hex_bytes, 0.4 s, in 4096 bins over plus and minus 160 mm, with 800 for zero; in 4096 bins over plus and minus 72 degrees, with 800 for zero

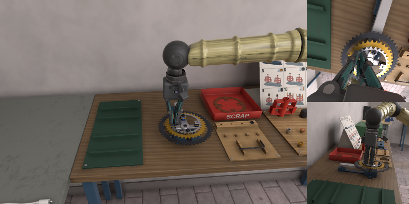R 65 462 616, -1 100 0, 100 1 -2, 8. Camera 558, -1 55 84, 100 2 0

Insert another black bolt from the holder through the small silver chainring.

7C98918038027FCD16FFF
